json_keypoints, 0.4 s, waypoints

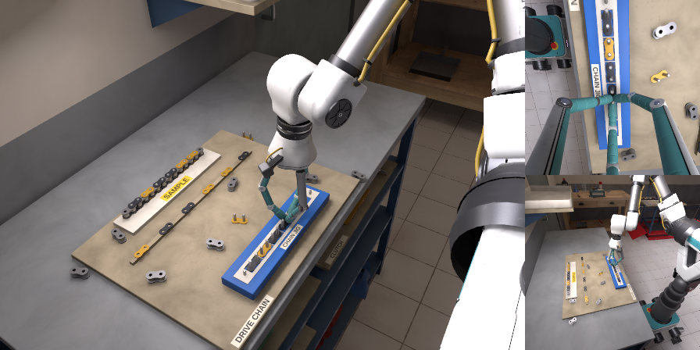R 413 -225 55, 3 3 -100, 84 -55 1, 2, tips 0 -6 199, 6 4 200, -8 5 199. Base. Camera 104 314 694, 43 -63 -65, -84 -54 -3
{"arm": {"points": [408.7, -228.5, 175.0, 403.6, -218.7, 55.0, 422.2, -230.8, 55.3], "thumb": [0.0, -6.3, 199.3], "index": [6.2, 3.9, 200.0], "middle": [-7.6, 4.6, 199.3]}, "base": [0.0, 0.0, 0.000]}

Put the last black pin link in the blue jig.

{"arm": {"points": [407.1, -226.0, 173.1, 401.9, -218.6, 53.0, 418.7, -229.5, 53.3], "thumb": [0.0, -4.1, 198.0], "index": [1.5, 1.5, 198.5], "middle": [-3.0, 1.4, 197.3]}, "base": [0.0, 0.2, 0.000]}
